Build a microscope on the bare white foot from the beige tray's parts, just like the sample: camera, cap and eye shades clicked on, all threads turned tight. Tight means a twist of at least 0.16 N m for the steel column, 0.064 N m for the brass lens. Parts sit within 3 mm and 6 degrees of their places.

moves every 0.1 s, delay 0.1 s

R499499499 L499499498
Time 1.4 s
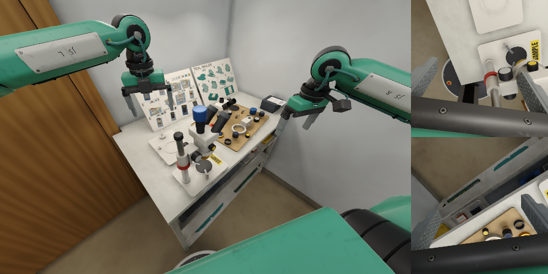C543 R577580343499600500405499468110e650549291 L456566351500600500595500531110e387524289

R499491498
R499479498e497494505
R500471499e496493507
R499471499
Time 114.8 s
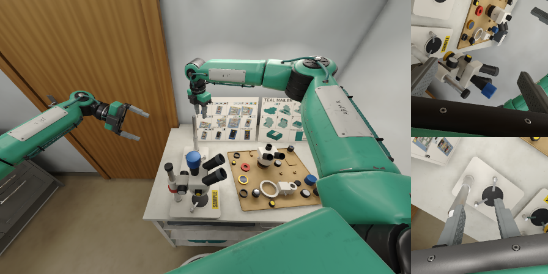C543 R496598392508599506570499429040e573536348 L436592360587550497549416525110e362572272

R540526479507503490500
R537532480507503490500
R535534481507503491500
R534535481507503491500
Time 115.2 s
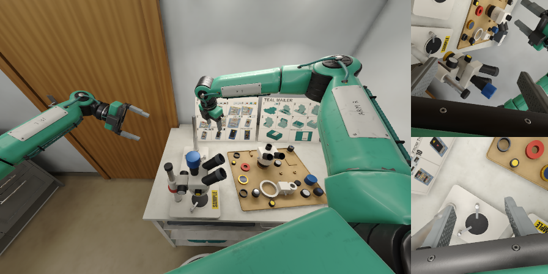C543 R513610384522596517566498425067e586535345 L436591361587550497549416525110e362572272

R534535481507503491500
R533535482507503491500
R534535482507503491500e504511501
R534535482507503491500e505513501
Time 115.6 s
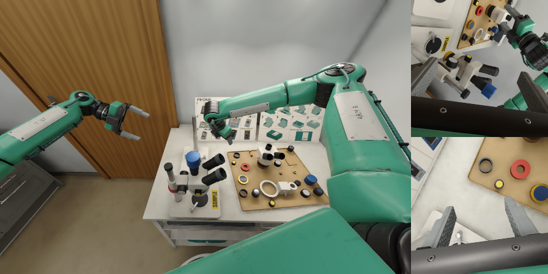C543 R527625377535590526563498422067e592539344 L436591361587550497549416525110e362572272

R534535481507503491500e510526501
R534535480507503491500e514538500
R534533481507503492500e515537498
R533533482507502492500e513536497
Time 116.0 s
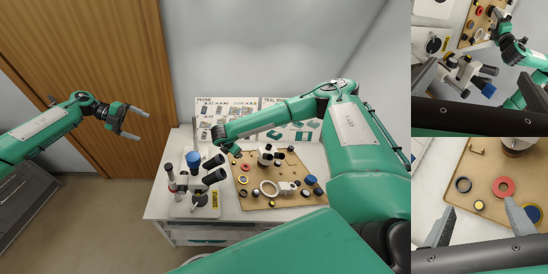C543 R542641369547582533559498419067e597549344 L436592361587550497549416525110e362572272

R531533485507502493500e512535496 Le502500502
R523532492505501495500
R515528499
R507516501
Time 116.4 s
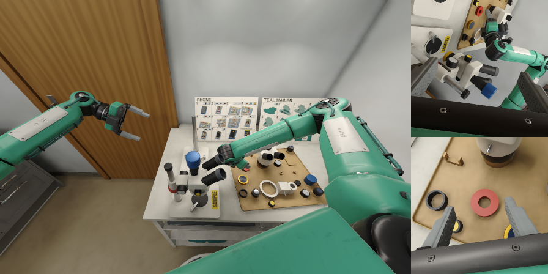C543 R553655365555574538557500418067e601563342 L436592361587550497549416525110e362572272

R503505500
R500499499
hold
hold
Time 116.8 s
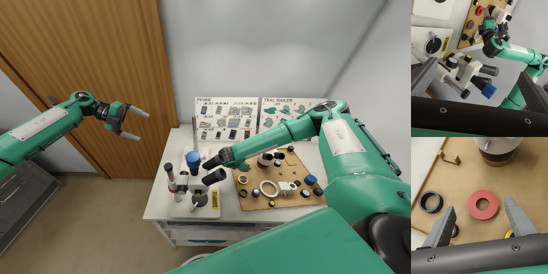C543 R555658365555574538557500418067e602566342 L436592361587550497549416525110e362572272

hold
hold
R499499499
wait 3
R504507500e502510498
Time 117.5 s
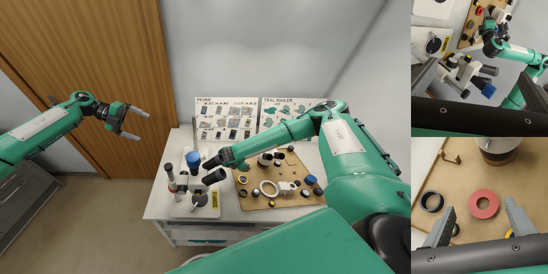C543 R555658366555574538557500418067e602566342 L436592361587550497549416525110e362572272

R507514502e507518495
R510519502
R509520503
R507517502
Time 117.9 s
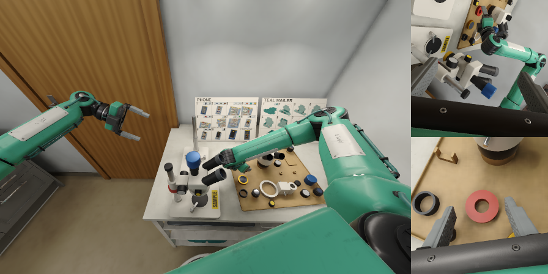C543 R557663366555574538557500418067e604571340 L436592361587550497549416525110e362572272

R504511501
R502505500
hold
hold
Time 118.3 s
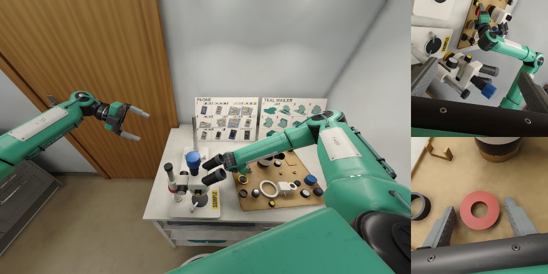C543 R559669368555574538557500418067e604574340 L436592361587550497549416525110e362572272

R500499499500500500472
hold
hold
hold
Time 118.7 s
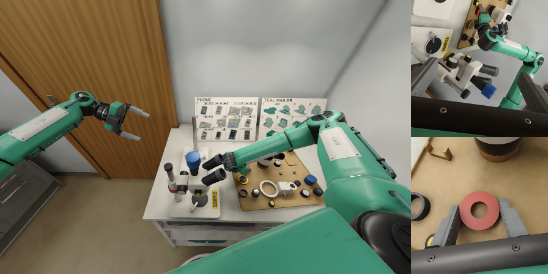C543 R559669368555574538557500418050e604574340 L436592361587550497549416525110e362572272

hold
hold
R499484499
R496470501
R486462506500498500500
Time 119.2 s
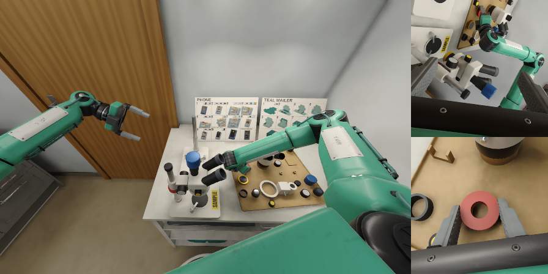C543 R558665368555574538557500418050e604573340 L436592361587550497549416525110e362572272

R475462511500496500500e488482508
R465461515500494500500e479480512
R462462516500494500500e476483512
R462463516500494500500e476484511
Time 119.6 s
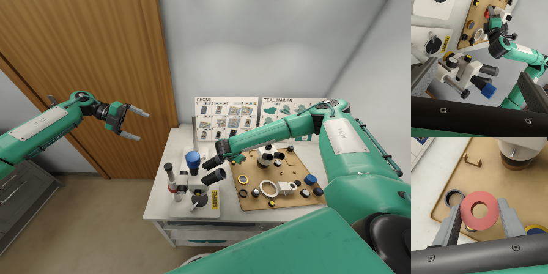C543 R545647374551575542563500423050e599563343 L436592361587550497549416525110e362572272

R463463516500493500500e475481510
R463463516500493500500
R462462516500494501500
R462463516500494501500
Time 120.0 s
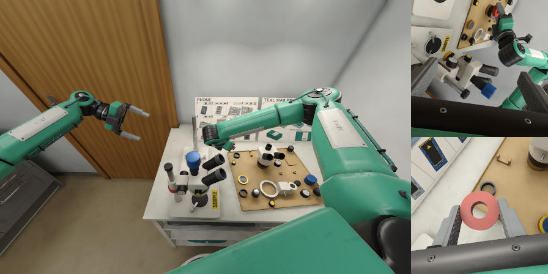C543 R531633380548575546570500428050e591557346 L436592361587550497549416525110e362572272

R461463516500493500500
R462463516501493500500
R462462516501494500500
R463463516500494500500e471481503
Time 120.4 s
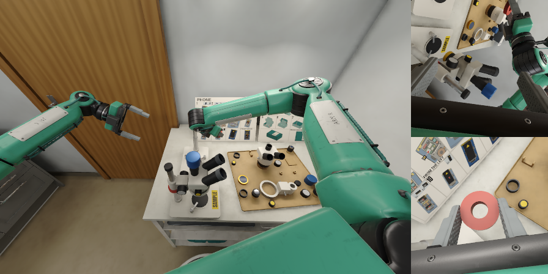C543 R514617387543575551576500435050e581550349 L436592361587550497549416525110e362572272

R463463516500493500500
R463463516501493500500
R463463516501494500500
R463464516501494500500
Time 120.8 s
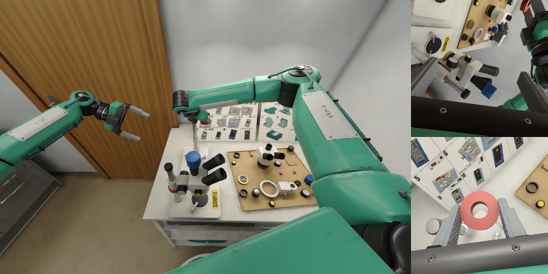C543 R498602394538575555582500443050e568542349 L436592361587550497549416525110e362572272

R465468515501494500500
R475489510501495500500
R487509506501497500500
R496513502
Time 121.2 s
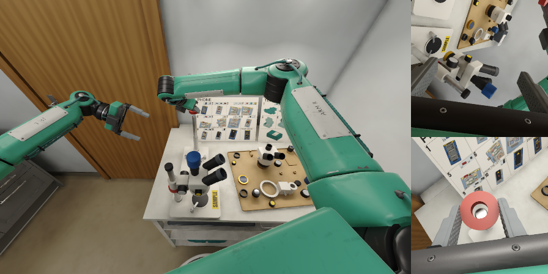C543 R485594399534574558586500449050e557538349 L436592361587550497549416525110e363572272

hold
hold
hold
R501499499
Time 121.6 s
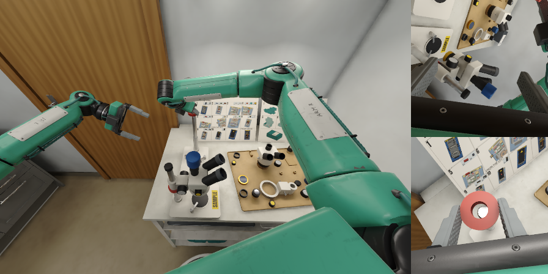C543 R484596400534574558586500450050e556540349 L436592360587550497549416525110e362572272

hold
R502500500
hold
hold
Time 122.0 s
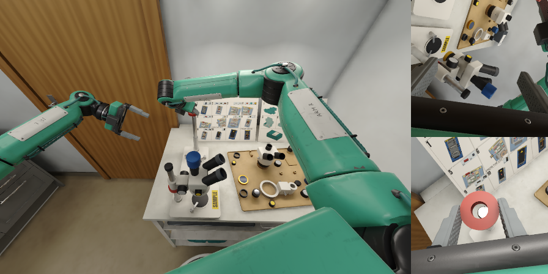C543 R484596400534574558586500450050e556540349 L436592360587550497549416525110e362572272

hold
R503502498
R504505498499500500500
R503506499
R502505499
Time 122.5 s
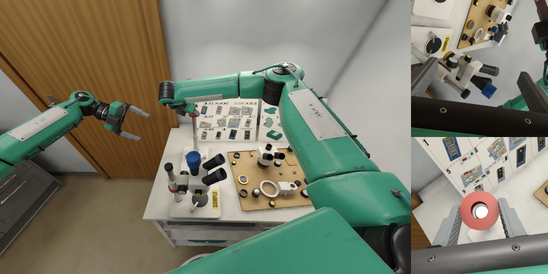C543 R485598400534574558586499450050e556540349 L436592360587550497549416525110e362572272

R501505499
R501505499
hold
hold
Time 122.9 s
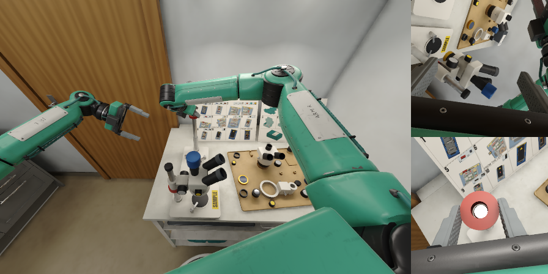C543 R485600400534574557586499450050e556542349 L436592360587550497549416525110e362572272

hold
R501511499
R501523499
R501531499
R501531499e493516502
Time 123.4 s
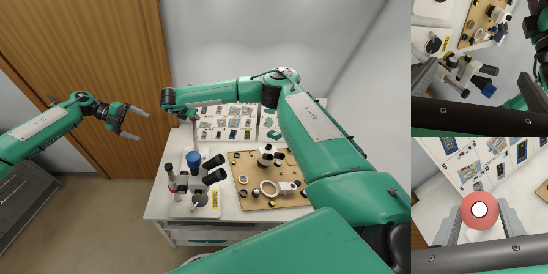C543 R485605400534575557586499450050e556545350 L436592361587550497549416525110e362572272

R501531499e492517502
R501531499e494516501
R501532499e494518501
R501531499
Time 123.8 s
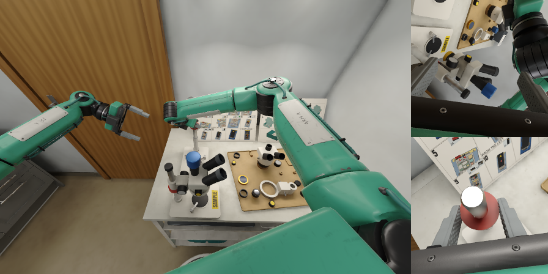C543 R485619400534575557586499450050e554551351 L436592361587550497549416525110e362572272

R501531499
R501530499
R501523499
R501516499
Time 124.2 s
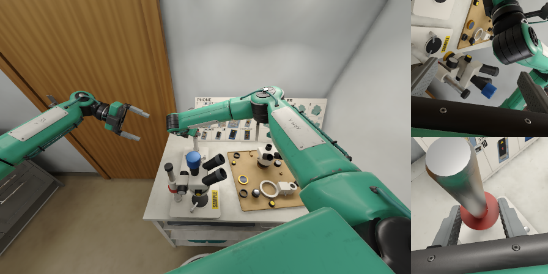C543 R485633400534575557586499450050e552559351 L436592360587550497549416525110e362572272

R501507499
hold
hold
hold
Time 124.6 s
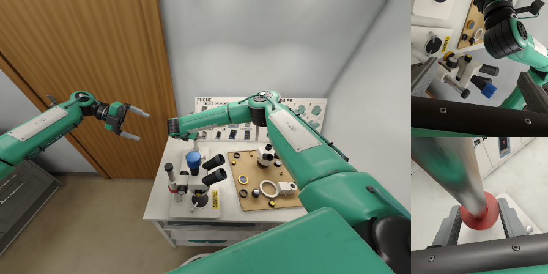C543 R485637400534574558586500450050e551562351 L436592361587550497549416525110e362572272

R501500499500500499517
hold
hold
hold
R500496497
